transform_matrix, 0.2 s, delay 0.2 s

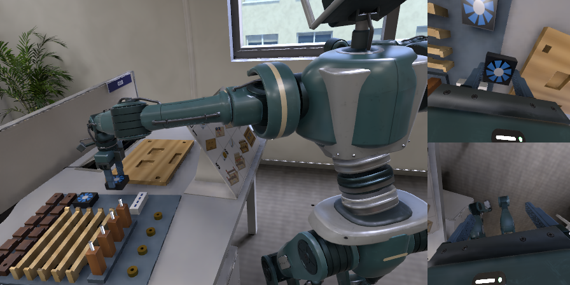R 326 -133 209, 0 0 -100, 0 -100 0, 110. L 345 654 73, 0 0 -100, 93 -38 0, 59. Base. Camera -609 477 605, 89 -16 -43, -22 -97 -9
right matrix: 1.000 0.000 0.000 0.326 0.000 -1.000 0.000 -0.133 0.000 0.000 -1.000 0.209; gripper: 0.110
left matrix: 0.378 0.926 0.003 0.345 0.926 -0.378 -0.001 0.654 0.000 0.003 -1.000 0.073; gripper: 0.059
base: 0.000 0.000 0.000

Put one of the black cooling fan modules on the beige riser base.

right matrix: 1.000 0.000 0.000 0.327 0.000 -1.000 0.000 -0.133 0.000 0.000 -1.000 0.209
left matrix: 0.415 0.910 -0.003 0.444 0.910 -0.415 -0.004 0.600 -0.005 -0.001 -1.000 0.067; gripper: 0.049
